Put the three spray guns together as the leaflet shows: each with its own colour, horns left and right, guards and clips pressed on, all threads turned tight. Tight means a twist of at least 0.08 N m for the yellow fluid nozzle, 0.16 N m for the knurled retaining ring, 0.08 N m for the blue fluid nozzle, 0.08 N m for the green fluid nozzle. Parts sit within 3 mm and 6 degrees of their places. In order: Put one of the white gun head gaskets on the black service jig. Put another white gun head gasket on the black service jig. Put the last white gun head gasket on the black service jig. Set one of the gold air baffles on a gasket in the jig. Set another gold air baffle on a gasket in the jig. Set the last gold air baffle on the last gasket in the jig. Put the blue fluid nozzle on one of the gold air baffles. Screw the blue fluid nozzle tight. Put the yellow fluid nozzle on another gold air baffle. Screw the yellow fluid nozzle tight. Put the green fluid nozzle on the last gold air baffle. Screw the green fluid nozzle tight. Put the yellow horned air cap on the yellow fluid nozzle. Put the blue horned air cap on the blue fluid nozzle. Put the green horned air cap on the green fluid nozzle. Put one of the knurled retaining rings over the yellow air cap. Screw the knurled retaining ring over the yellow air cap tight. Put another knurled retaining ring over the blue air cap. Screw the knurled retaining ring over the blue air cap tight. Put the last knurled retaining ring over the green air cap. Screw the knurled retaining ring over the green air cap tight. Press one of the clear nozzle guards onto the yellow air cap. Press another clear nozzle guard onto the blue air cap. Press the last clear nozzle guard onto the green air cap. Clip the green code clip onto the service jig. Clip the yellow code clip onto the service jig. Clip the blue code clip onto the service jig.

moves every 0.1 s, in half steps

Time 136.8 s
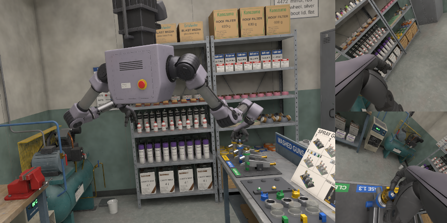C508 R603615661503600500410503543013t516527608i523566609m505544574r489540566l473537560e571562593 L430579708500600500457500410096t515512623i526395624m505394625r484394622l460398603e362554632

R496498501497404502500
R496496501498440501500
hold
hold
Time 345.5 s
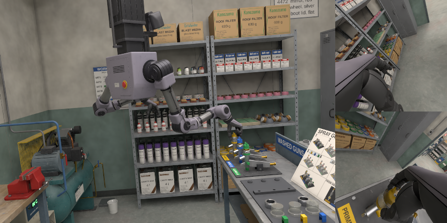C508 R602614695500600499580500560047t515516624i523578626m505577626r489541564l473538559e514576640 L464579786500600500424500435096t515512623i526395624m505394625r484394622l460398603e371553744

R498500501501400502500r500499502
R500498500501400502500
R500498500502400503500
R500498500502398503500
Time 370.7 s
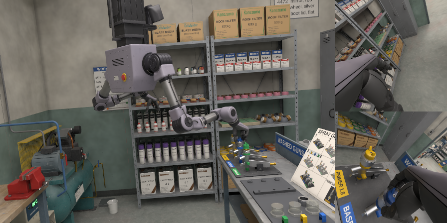C508 R603613661499600500587501549038t516519624i523573625m505572625r488543555l472540550e515568603 L464569786500600500424500435096t515512623i526395624m505394625r484394622l460398603e371544744

R500502500499604498500t502519496i499490498
R501502502497602500500
R503502500497604500500t501519496m500492498
R502502499499604498500
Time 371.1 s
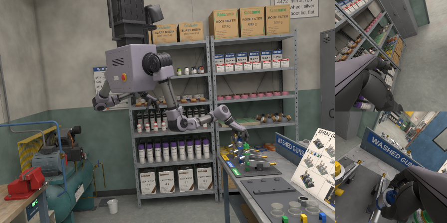C508 R603613661500600500597501474038t515519624i523572625m505572625r488543555l472540550e509570622 L464569786500600500424500435096t515512623i526395624m505394625r484394622l460398603e371544744

R502502499499606498500t501519496i499491498
R502502499498604501500
R502502499498606501500
R502502499498604501500
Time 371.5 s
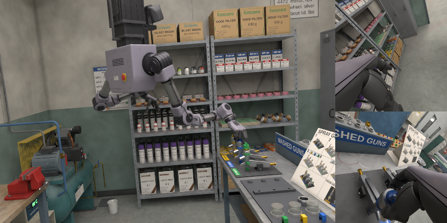C508 R603613661500600501551500414038t514518624i523572625m505572625r488543555l472540550e518565638 L464569786500600500424500435096t515512623i526395624m505394625r484394622l460398603e371544744

R502502499498606501500
R502502499498604501500
R500502497500598500500
R500500497500562500500t505519497
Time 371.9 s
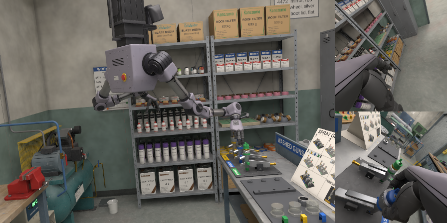C508 R603613660501600500482500402038t513519624i523572625m505572625r488543555l472540550e534553649 L464569786500600500424500435096t515512623i526395624m505394625r484394622l460398603e371544744

R500500500500522503500
hold
hold
R502502499500498500500t502514497i500493499m500494498
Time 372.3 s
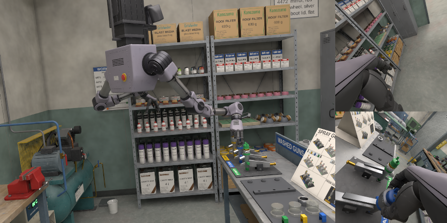C508 R603613660499600500478500402039t515519625i523572625m505572625r488543555l472540550e537551650 L464569786500600500424500435096t515512623i526395624m505394625r484394622l460398603e371543744

R502502499502496499500t500505500i500498500m500498500
R502502499502496499500t500499500i500501500m500501500
R502502499500488500500
R501502502500452500500i500501500m500501500
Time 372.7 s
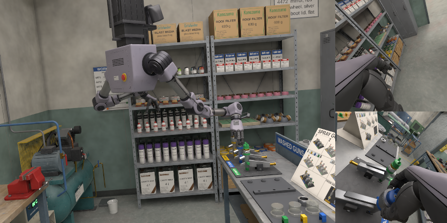C508 R603613660500600500487500401042t515517625i523573625m505574626r488543555l472540550e536552650 L464569786500600500424500435096t515512623i526395624m505394625r484394622l460398603e371543744

R500502500500414500500t500499500i500501500m500501500
R497502500500396500500t500497500i500503500m500502500
R498500501500392500500t500497500m500503500
R500500500500392500500t500498500r500499501l500500501
